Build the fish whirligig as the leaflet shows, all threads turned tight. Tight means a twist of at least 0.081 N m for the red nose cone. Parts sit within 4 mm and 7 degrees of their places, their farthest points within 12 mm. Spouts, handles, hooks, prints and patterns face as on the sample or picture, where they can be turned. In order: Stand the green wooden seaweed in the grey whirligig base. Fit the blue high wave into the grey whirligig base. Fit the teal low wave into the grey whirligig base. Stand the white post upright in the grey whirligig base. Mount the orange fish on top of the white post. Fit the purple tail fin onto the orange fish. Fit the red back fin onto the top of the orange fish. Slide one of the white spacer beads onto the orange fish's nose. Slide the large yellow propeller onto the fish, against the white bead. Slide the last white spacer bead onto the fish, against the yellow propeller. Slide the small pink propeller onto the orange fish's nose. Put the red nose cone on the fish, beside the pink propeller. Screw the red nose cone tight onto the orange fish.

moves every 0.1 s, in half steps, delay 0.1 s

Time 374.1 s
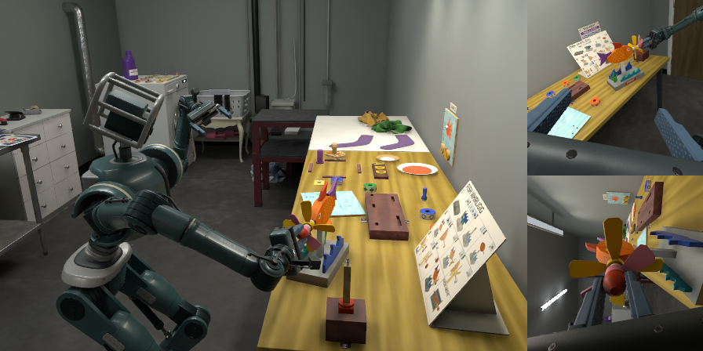C519 R518642527542498591526596490027e428610491 L452603677559528424422543455110e399657737

R500500500500500500490
hold
hold
R500500500503500503500
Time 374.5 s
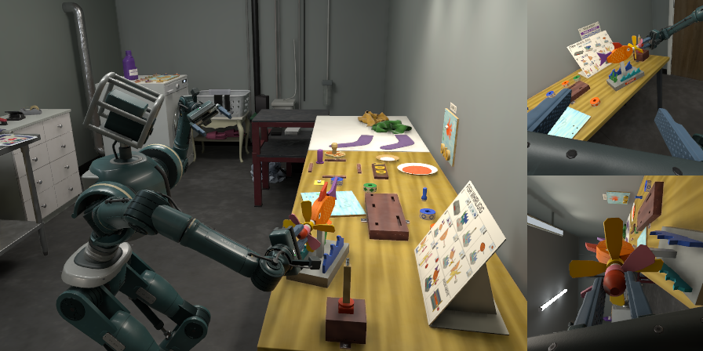C519 R518642527542499591526596490026e428610491 L452603677559528424422543455110e399657737

R500500500506500511500
R500500500506500511500
hold
hold
